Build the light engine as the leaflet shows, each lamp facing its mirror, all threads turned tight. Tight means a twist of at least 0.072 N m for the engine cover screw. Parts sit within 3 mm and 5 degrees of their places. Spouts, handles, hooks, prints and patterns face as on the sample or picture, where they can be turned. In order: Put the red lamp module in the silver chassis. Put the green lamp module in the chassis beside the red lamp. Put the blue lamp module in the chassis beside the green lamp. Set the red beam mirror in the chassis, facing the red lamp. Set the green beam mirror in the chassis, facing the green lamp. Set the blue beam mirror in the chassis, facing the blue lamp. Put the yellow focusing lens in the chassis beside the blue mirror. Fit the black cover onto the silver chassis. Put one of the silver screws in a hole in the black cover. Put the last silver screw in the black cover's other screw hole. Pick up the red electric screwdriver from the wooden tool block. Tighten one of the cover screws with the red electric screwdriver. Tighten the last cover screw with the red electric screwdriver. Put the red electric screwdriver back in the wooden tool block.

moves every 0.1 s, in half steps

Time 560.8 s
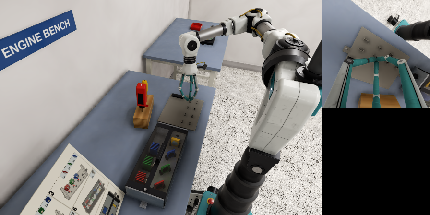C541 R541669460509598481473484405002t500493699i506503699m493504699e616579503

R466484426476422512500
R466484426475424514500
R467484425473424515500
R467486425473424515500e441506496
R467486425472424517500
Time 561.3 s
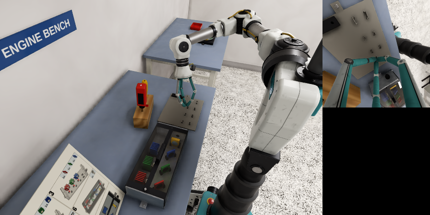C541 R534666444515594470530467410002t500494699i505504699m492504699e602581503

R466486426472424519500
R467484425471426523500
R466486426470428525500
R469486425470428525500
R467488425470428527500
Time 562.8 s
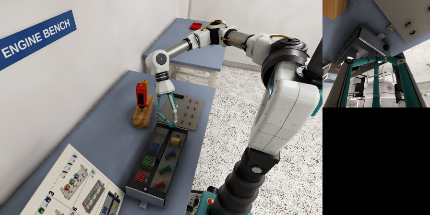C541 R517662405524583450596473500002t500493699i506503699m493504699e570591494

hold
R502504499
R502510499
R502514499
R501512498
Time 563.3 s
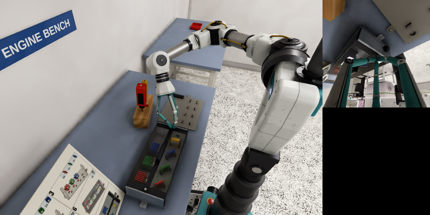C541 R517664405524583450596473500002t500493699i506503699m493504699e571592494

R501508498
R501506498
R502506499
R501506498
R501506498
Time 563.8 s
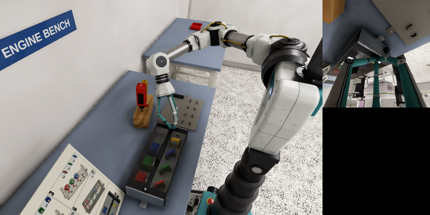C541 R517666406524583450596473500001t500494699i506504699m493505699e571593493

R500506500
R499506502
R499506504
R498506506
R498506508
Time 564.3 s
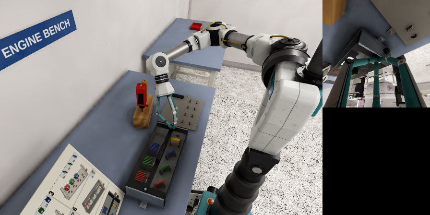C541 R516666406524583450596473500001t500495698i505505699m492505699e571593493

R498504508
R497504510
R497504510
R495504509
R496502507i495498498
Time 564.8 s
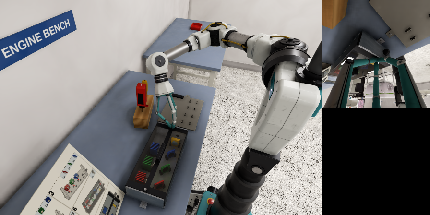C541 R516666408524583450596472500001t500496698i503504698m490506699e571593494

R496502507t500503498
Rt500503499i495495498m512493497
Rt500503499
Rm512493496
hold
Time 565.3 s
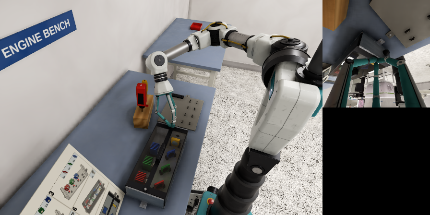C541 R515666409524583450596472500002t500496698i502504698m488506700e571593494

hold
hold
R501498498500500500500
hold
hold
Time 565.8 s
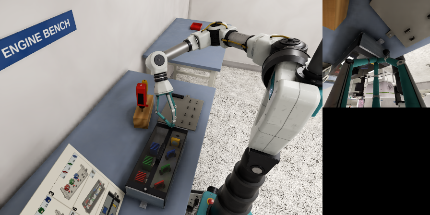C541 R515665409524583450596472500001t500496698i502504699m490505700e571593494

Ri496494497
Ri496495497
R501502498i496494497
R500506500504500501500
R499510502
hold
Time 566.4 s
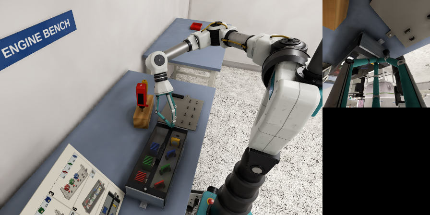C541 R515665409524583450596473500001t500496698i502504698m490505700e571593494

hold
hold
Rm513493496
hold
hold
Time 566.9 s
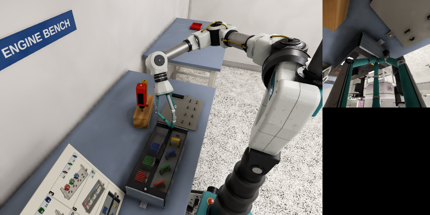C541 R515666409524583450596473500002t500496698i502504698m488506700e571593494

R501498498500500500500
hold
Ri496495498
Rt500503498
hold
R500504500t500502499i498496499m509495497
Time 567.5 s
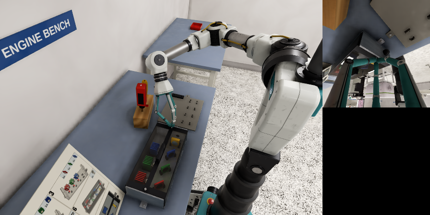C541 R515665409524583450596473501001t500495698i502504698m491505700e571593494

R499508502502500501500t500503499i496495498m511494496
R499510502504500501500t500504499i496494498
hold
R499508502
hold
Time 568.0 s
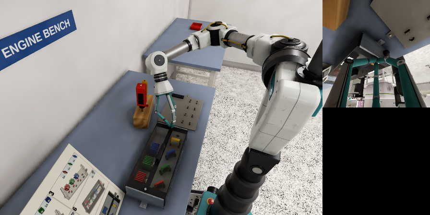C541 R515666409524584451596473501002t500495698i502504698m489506700e571593494

Rt500502500i499497499m510495497
Rt500501500m510495497
Ri500497499
R502502501t500499500i502498500m508495498
R502498501t500494501i507501501m503498499
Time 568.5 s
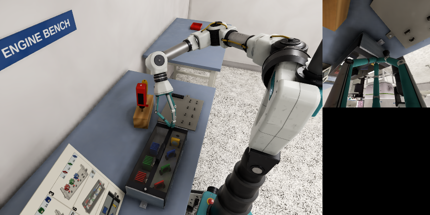C541 R515666409524584451596473501004t500495698i503504698m488507700e571593494

R500494500t500491501i510503501m500500499
R500492500t500491501i510504501m499500499
R501492498t500492501i509504502
Ri503502501
Rt500496500i501500500
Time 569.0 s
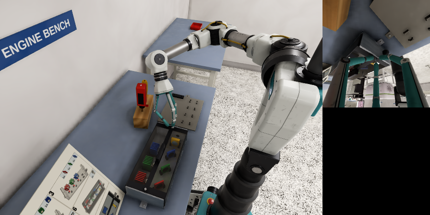C541 R515665410524584451596473500019t500483700i514508700m487507699e571592494

Rt500498500i499499499
Rt500500501
Rt500502500i499500500
R501492496502502501500t500501500m501500500
R502480494506502500500t500506498i493496498m507496498
R504472493514506502500t500510497i488493496m512493496
R505474489525510507500t500501500i501500500m499501500
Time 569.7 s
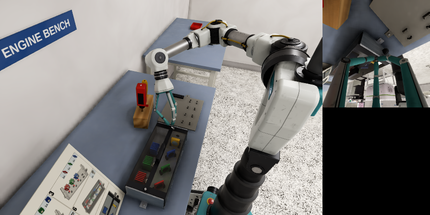C541 R515662409523586453596473498005t500489698i507504697m493504697e570590494

R508480486533514509500i506503502m494504502
R509484484537516510500
R509488482539516511500
R507488481538516512500
R508490479538516514500
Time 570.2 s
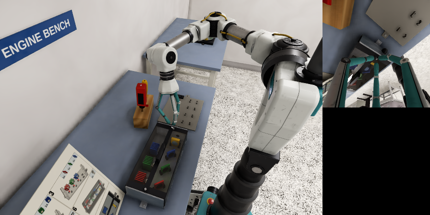C541 R516660408512596475597483482016t500486699i513507699m488507699e565580492

R509490482536516514500
R509492482534516513500
R509492484528514512500
R506498485522510510500
R507508489515508506500e476480481
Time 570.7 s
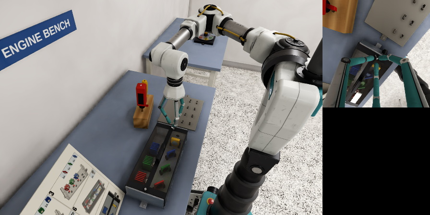C541 R516659406501600497595498469016t500486699i513507699m487507699e556572486

R504512493e488492491
R504510495
hold
hold
R501498496
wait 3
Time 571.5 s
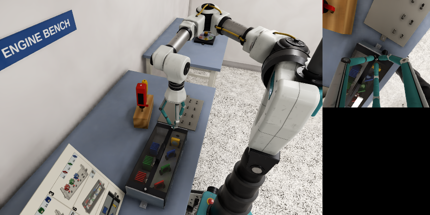C541 R517661406500600500594500467016t500486699i513507699m487507699e553571484

R501500496502496501500t500502499i498499499m502499499
R502504494502492501500t500509497i488494496m512493496
R500508492500486500500t500502499i497499499m503498499
R500512492500484500500t500509497i488493495m512493495
R498512491500482500500t500496502i505503502m495503502
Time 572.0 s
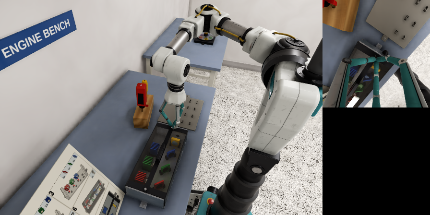C541 R517662405500600500596500473001t500491697i506503697m494503697e552572483

R500512494500482500500
R500512494i506504503m494504503
R501512496t500498501
R501514498500498500500
R501514498
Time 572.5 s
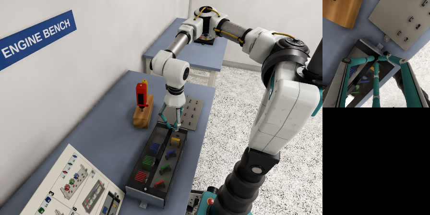C541 R516666405500600500598500481013t500487700i511507700m489506700e552573483

R501512498
R501498498
hold
hold
R501498496
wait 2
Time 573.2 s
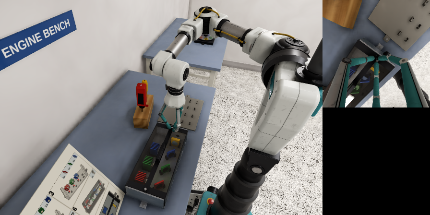C541 R516666405500600500598500481013t500487700i511507700m489507700e552574483

Rt500501500i499499500m501499500
Rt500505500i496497500m504497500
R501500498
Rt500505500i496497500m504497500
Rt500505500i495498500m505498500
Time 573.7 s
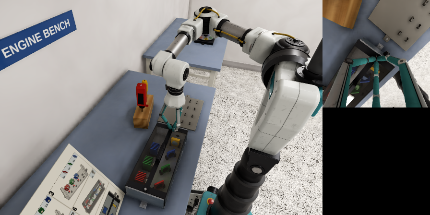C541 R516666404500600500598500481004t500492700i508504700m492504700e552574483

Rt500501500i499500500m501500500
Rt500504498i494497497m506496497
Rt500507496i491495495m510494495
Rt500507497i491495496
Rm509495497
